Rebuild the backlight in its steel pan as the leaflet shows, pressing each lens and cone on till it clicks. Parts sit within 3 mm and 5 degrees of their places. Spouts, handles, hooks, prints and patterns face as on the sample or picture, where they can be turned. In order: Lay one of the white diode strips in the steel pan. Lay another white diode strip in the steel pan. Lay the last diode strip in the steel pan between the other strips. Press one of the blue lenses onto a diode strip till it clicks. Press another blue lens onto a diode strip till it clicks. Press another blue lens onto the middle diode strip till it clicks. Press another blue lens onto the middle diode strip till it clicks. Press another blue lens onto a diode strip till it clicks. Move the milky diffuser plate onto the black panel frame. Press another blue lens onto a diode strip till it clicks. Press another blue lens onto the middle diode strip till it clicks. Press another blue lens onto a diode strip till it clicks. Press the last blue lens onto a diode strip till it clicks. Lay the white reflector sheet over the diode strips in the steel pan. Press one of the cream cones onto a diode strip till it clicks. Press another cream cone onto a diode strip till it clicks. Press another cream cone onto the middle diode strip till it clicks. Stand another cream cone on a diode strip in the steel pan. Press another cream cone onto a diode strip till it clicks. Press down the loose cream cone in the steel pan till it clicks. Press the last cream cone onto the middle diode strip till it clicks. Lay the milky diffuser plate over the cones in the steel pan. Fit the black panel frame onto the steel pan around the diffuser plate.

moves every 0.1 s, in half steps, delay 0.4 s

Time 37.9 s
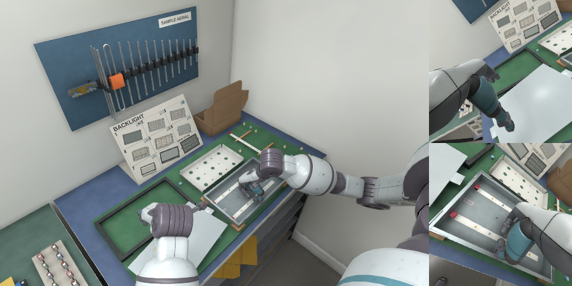C541 R544731425523596481437529572006t524538633i527574634m509555582e658704411 L459695362500600500571500430119t521514652i530370654m506370654e483687238

R504452544503520503500i500498499m500500504
R506470561503530503500
R506490569503536503500
R507500574505536503500
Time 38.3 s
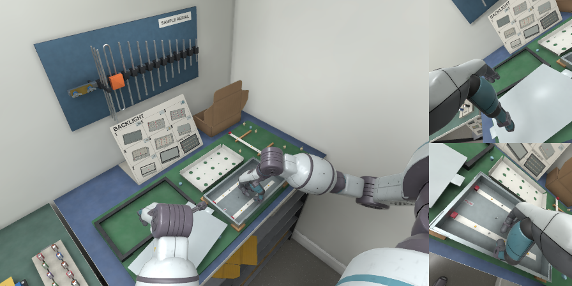C541 R544728425522596481437529572010t525537634i526580636m509554589e658704412 L459695362500600500571500430119t521514652i530370654m506370654e483688238

R507500574507536504500
R505500573508536502500
R505502573508536502500
R505502573510536502500
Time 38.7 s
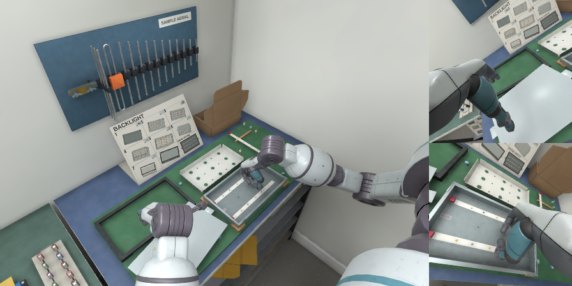C541 R545721437516597479453526584008t524539633i526578635m509554592e656702414 L459695362500600500571500430119t521514652i530370654m506370654e483687238

R505500573510538502500
R505500573508538500500e475494510
R505502571508536500500
R503500573510536500500
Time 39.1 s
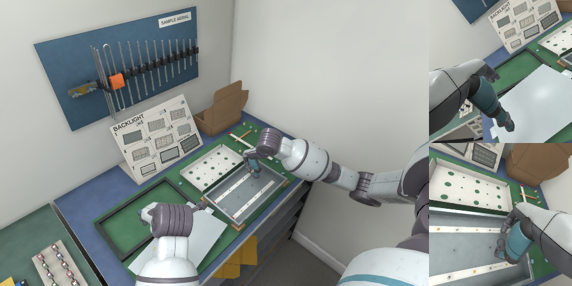C541 R546721453508598480477521595007t524539633i526578635m509554592e653702415 L459695362500600500571500430119t521514652i530370654m506370654e483687238

R503502571511536499500
R505500573509536498500
R505500573509536498500
R503500573509536498500
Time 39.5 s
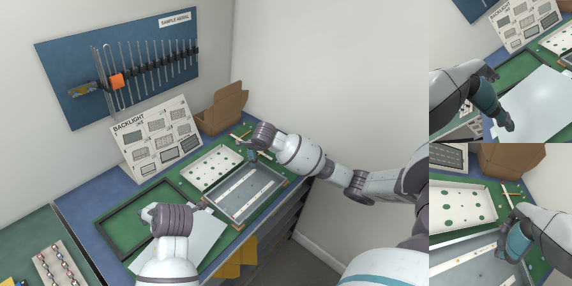C541 R546721469502599484504516599007t524539633i526578635m509554592e648701416 L459695362500600500571500430119t521514652i530370654m506370654e483687238

R503500573509536498500
R503500573509536496500e454478522
R503500571509536496500e453476523
R502502566509534496500e452476521
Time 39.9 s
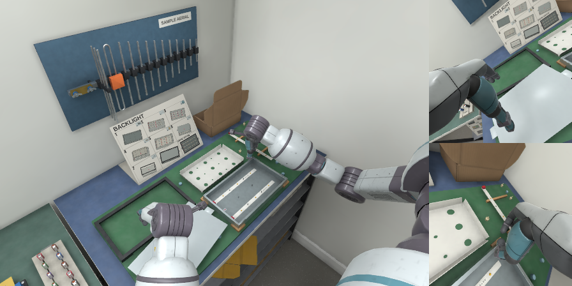C541 R547721485499599490531510594007t524539633i526578635m509554592e639700419 L459695362500600500571500430119t521514652i530370654m506370654e483687238

R502506560507530496500
R501510546507522498500
R501512529504514499500
R499510512502508499500
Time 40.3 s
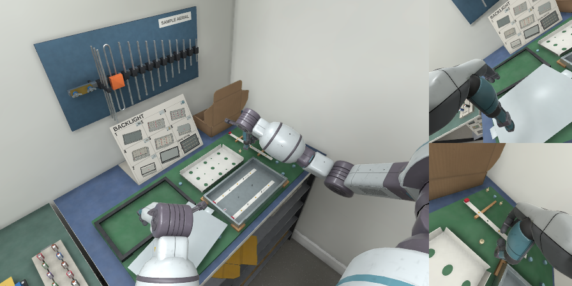C541 R548721501498600496556505583007t524539633i526578635m509554592e629696423 L459695362500600500571500430119t521514652i530370654m506370654e483687238

hold
hold
hold
R503510497
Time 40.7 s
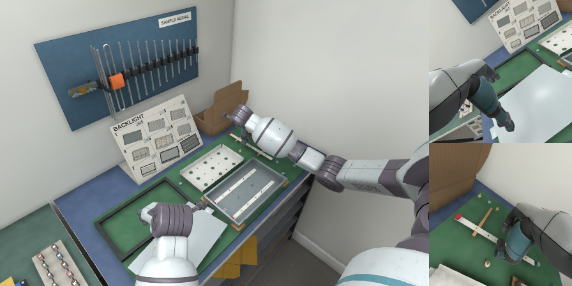C541 R549723512500600499570501572007t524539633i526578635m509554592e621692425 L459695362500600500571500430119t521514652i530370654m506370654e483687238

R504520493
R504528493
R503526495
R502522499
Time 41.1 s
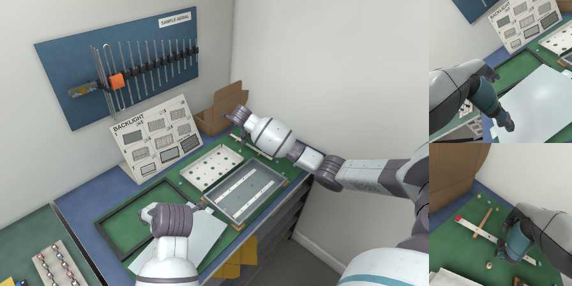C541 R548724512500600500571500571007t524539633i526578635m509554592e620692425 L459695362500600500571500430119t521514652i530370654m506370654e483687238

R500516500
R500510500
hold
hold
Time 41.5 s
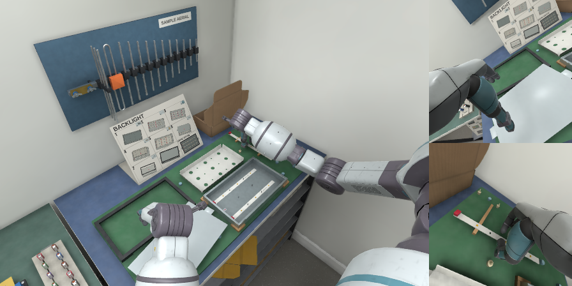C541 R549729511500600500571500571007t524539633i526578635m509554592e621694423 L459695362500600500571500430119t521514652i530370654m506370654e483687238

Ri500498500
Rt500503500i501495500
Rt500504500i501495500
Rt500504500i500495500
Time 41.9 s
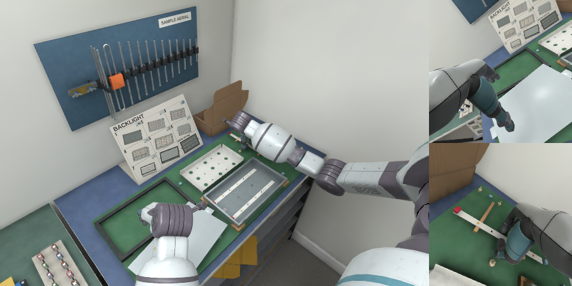C541 R549731511500600500571500571007t524539633i526578635m509554592e621694423 L459695362500600500571500430119t521514652i530370654m506370654e483687238

Rt500499500i500499500
Rt500500499i500498499
R500498500t501502498i501497498m500500496
R500488500
R500474500t501504499i501497499m500500496
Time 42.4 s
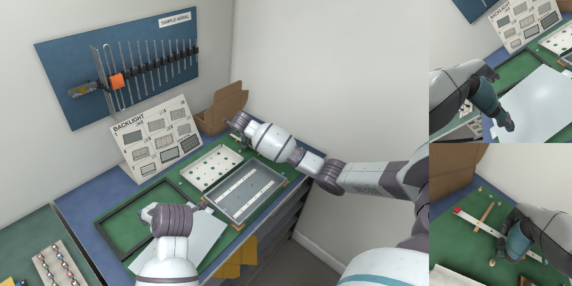C541 R549731511500600500571500571002t524541634i527573636m509554592e621694423 L459695362500600500571500430119t521514652i530370654m506370654e483687238

R500468500m500500496
R500470500i500497499m500500496
R500482500t500503499m500500496
Rm500500497
R500500500
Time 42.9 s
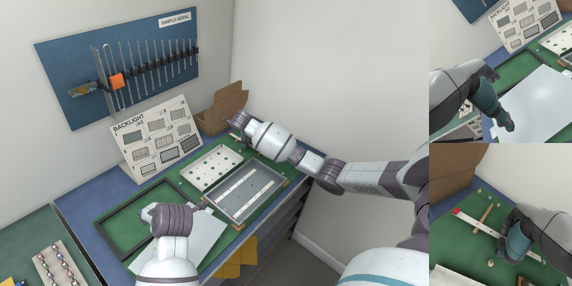C541 R549728511500600500571500571001t524542632i527572635m509554588e621694423 L459695362500600500571500430119t521514652i530370654m506370654e483687238

hold
R498496500500498500500
R498486491500494500500
R498476483500490500500e517500504
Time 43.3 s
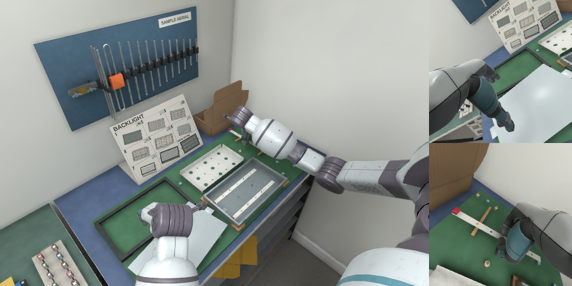C541 R549724511500600500571500571001t524542633i527572635m509555583e621693424 L459695362500600500571500430119t521514652i530370654m506370654e483687238

R494480466500482500500e531506499
R492488449500472500500
R491496438500466500500
R489498436498464500500
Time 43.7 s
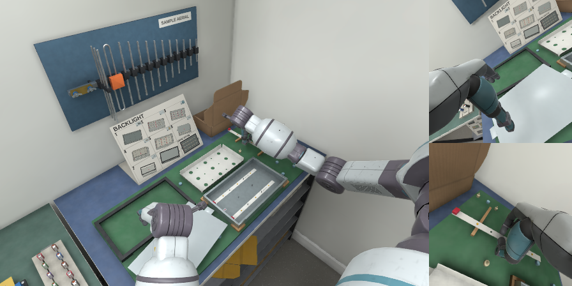C541 R549723510500600500569500572000t524542633i527572635m509555583e621693424 L459695362500600500571500430119t521514652i530370654m506370654e483687238

R489500436498464500500
R489500437498464501500
R489502437498464501500
R489500437500464502500
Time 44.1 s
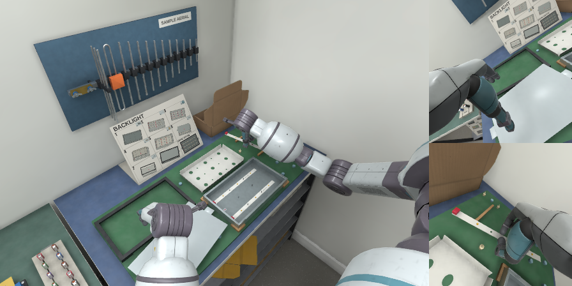C541 R547719500500600501554499584000t524542633i527572635m509555583e630696423 L459695362500600500571500430119t521514652i530370654m506370654e483687238

R489500436500466500500e543504492
R489500436498466500500
R489500437498464501500
R489502437498464501500
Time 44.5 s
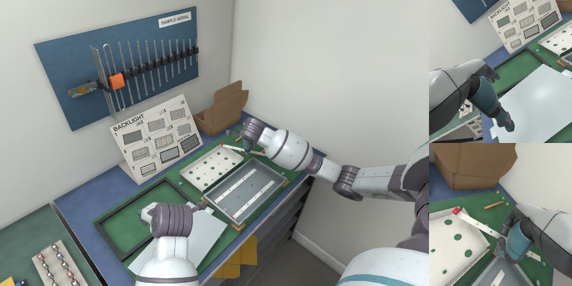C541 R545719486500600500529500596000t524542633i527572635m509555583e639700419 L459695362500600500571500430119t521514652i530370654m506370654e483687238

R489500437498464501500
R491500438498464501500
R489500437500464500500
R489500436500464500500e531494501
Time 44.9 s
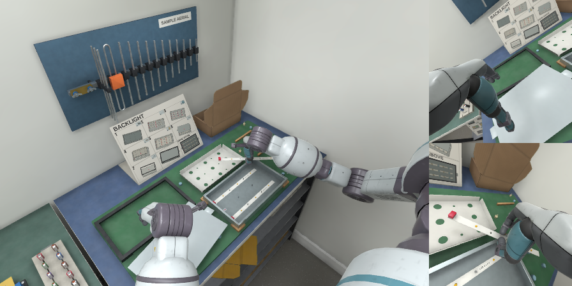C541 R543719472501600501503499600000t524542633i527571635m509555583e648700417 L459695362500600500571500430119t521514652i530370654m506370654e483687238

R489500437498464501500e530492503
R489500437498464501500e526494502
R489500437498466501500e524494502
R490500440498466501500
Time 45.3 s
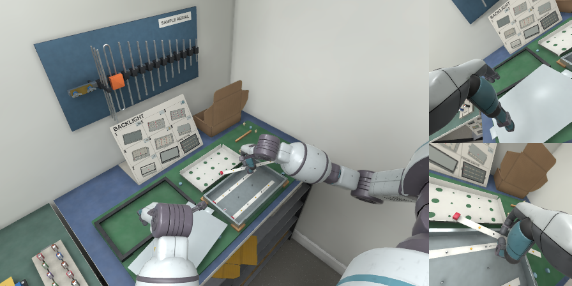C541 R540720458501600501475500597000t524542633i527571635m509555583e655701416 L459695362500600500571500430119t521514652i530370654m506370654e483687238

R489504444498468501500
R492510451498472500500
R495516464500478500500
R495520478500486502500
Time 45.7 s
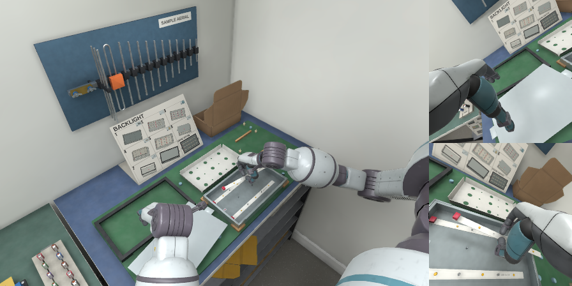C541 R538720444500600501450500587000t524542633i527571635m509555583e661699417 L459695362500600500571500430119t521514652i530370654m506370654e483688238

R499514489498494501500
hold
hold
hold
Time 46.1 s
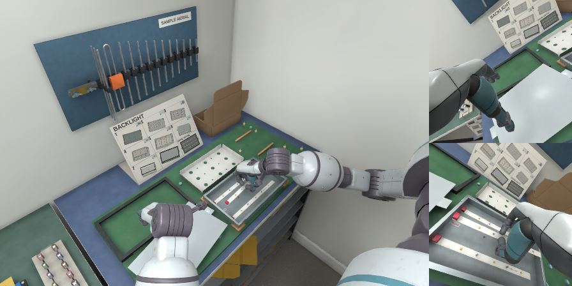C541 R536721433501600501433500574000t524542633i527571635m509555583e665699417 L459695362500600500571500430119t521514652i530370654m506370654e483687238

R496500501500504500500
R494502501500508498500
R494502501502508499500
R494502501502508499500
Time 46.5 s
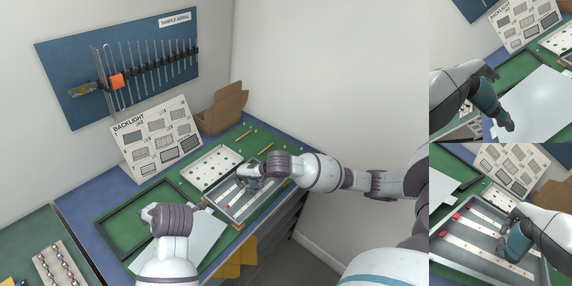C541 R536723432500600500431500572000t524542633i527571635m509555583e666699416 L459695362500600500571500430119t521514652i530370654m506370654e483687238

R494502501502508499500
R494506501502508499500
R496518501502506499500
R498528500
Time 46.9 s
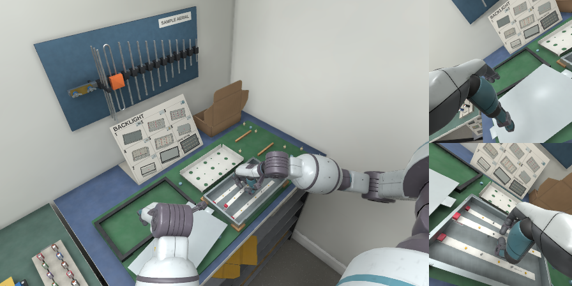C541 R535723432501600500434500575000t524542633i527571635m509555583e663700415 L459695362500600500571500430119t521514652i530370654m506370654e483687238

R500530500
R500526500
R500520500
R500514500t500502499
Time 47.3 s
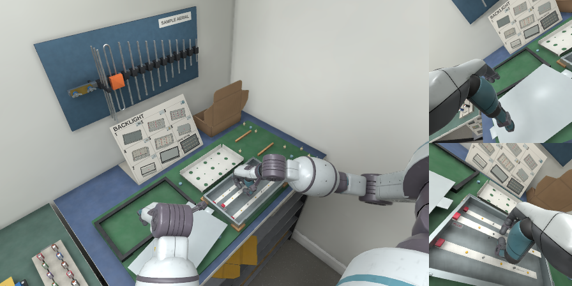C541 R533725432502600502439500579000t524542633i527571635m509555583e660702413 L459695362500600500571500430119t521514652i530370654m506370654e483687238

R500508500t500501500i500499500
Rt500499500i500501500
hold
Rt500499500i500502500
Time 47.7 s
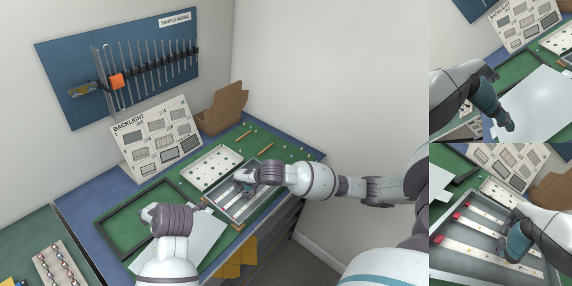C541 R534731432502600502439500579000t524542633i527571635m509555583e662703412 L459695362500600500571500430119t521514652i530370654m506370654e483687238

Rt500498500
Rt500498500i499503500
Rt500499500
Ri499502500
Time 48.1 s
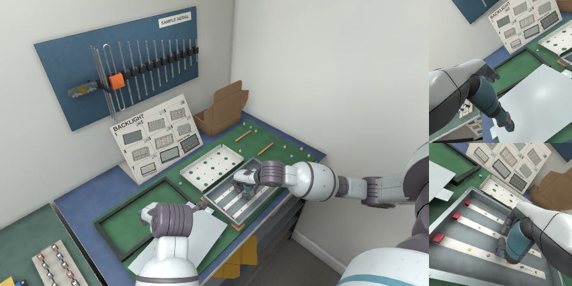C541 R533732432502600502439499579002t524541633i527572635m509555583e662703411 L459695362500600500571500430119t521514652i530370654m506370654e483687238

hold
Ri500501501
hold
hold
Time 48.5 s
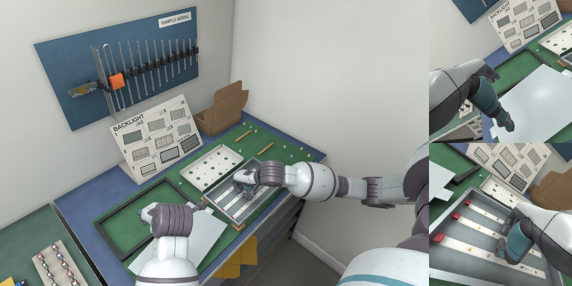C541 R533732432502600502439499579005t524540633i527574635m509555583e662703411 L459695362500600500571500430119t521514652i530370654m506370654e483687238

R500484500t500497500i499505500m500500501
R501468502498502500500i499506500m500500505
R513452515500508500500i499504500m500500507e497488520
R528450529500514500500i500501500m500500507e507484520
R548466547498522500500i500499500m500500505e524484512
R563484561498530500500e538486503
R572498569500534500500e544488498
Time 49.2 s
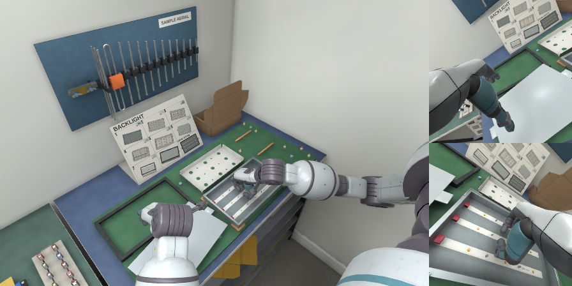C541 R534729432502600502439500579009t524538633i526579635m509554584e661703412 L459695362500600500571500430119t521514652i530370654m506370654e483687238

R571500571500534500500e542490498
R569502571500532500500e539490499
R571500571500532500500m500500501e537488499
R572500569500534498500e532488497
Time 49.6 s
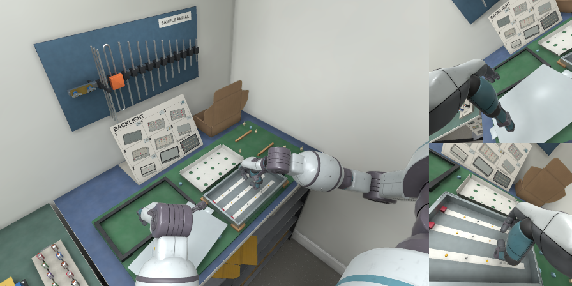C541 R543721442502600501453500588010t524537633i526580635m509554592e666699415 L459695362500600500571500430119t521514652i530370654m506370654e483687238

R572500569502534499500e527488498
R570502569502534500500e525490498
R568504566500532500500e523492497
R561502562500530500500e516492500
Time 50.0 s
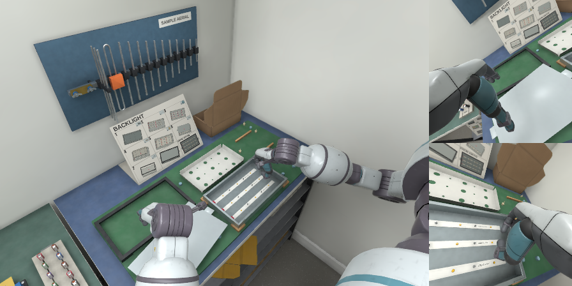C541 R559721457501600500476501597010t524537633i526579635m509554592e675697414 L459695362500600500571500430119t521514652i530370654m506370654e483688238

R555506555500526498500
R540512539502520499500
R523512524502512499500
R510508511
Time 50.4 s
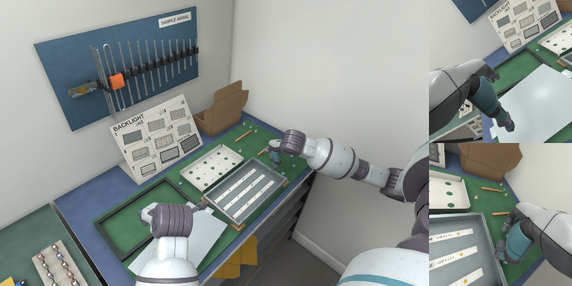C541 R574721472500600499501501600010t524537633i526579635m509554593e682695414 L459695362500600500571500430119t521514652i530370654m506370654e483687238

hold
R500500500500500500500
hold
R499502498
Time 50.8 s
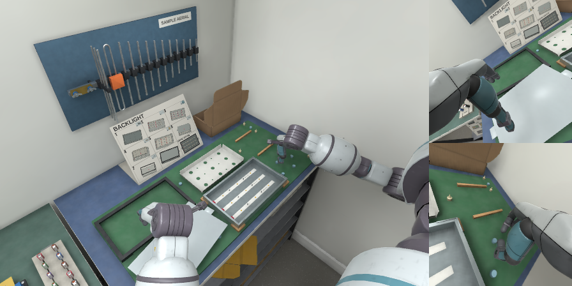C541 R583723482500600500516500599010t524537633i526579635m509554593e684694413 L459695362500600500571500430119t521514652i530370654m506370654e483687238

R493516496
R489528495
R491532496
R495530497
R499530498
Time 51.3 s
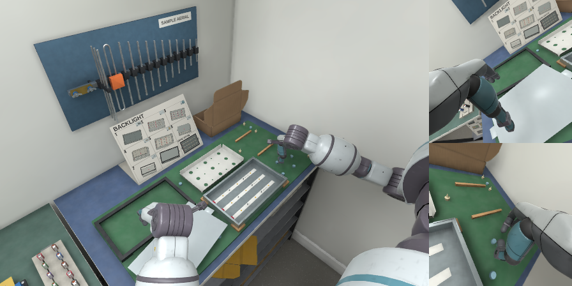C541 R583724482500600500517500599010t524537633i526579635m509554593e684694413 L459695362500600500571500430119t521514652i530370654m506370654e483687238

R500526500
R500516500
hold
hold
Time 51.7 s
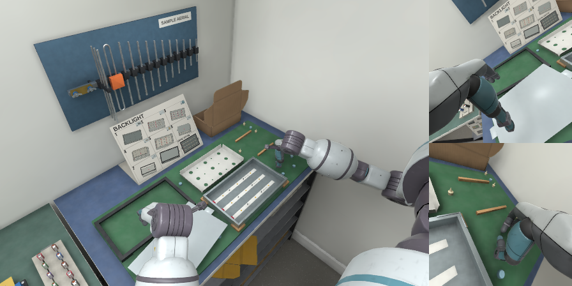C541 R582731481500600500517500599010t524537633i526579635m509554593e682697411 L459695362500600500571500430119t521514652i530370654m506370654e483687238

hold
R500500500i500501502
R500494500t501501500i500500501
R500494500t500505500i500496501
Ri500495500e501494506
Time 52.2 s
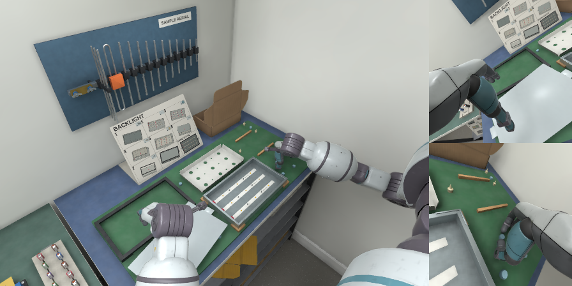C541 R582733481500600500517500599010t524537633i526579634m509554593e683697410 L459695362500600500571500430119t521514652i530370654m506370654e483687238

Rt500504500i501495500
Rt500503500i501495500
Ri500495500
Rt500503500i500498500
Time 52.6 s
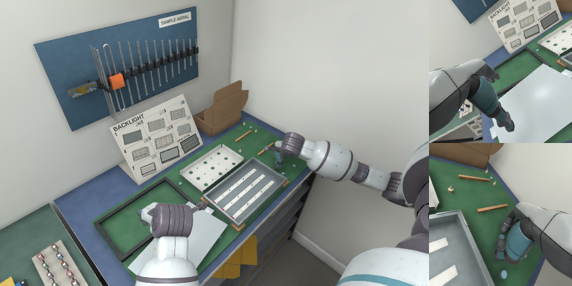C541 R582732481500600500517500599008t524538633i526578635m509554593e683697410 L459695362500600500571500430119t521514652i530370654m506370654e483688238

Rt500501499i500498498m500500499
Rt501504497i501495496m500500496
Rt501507496i501492495
R500498500m500500496
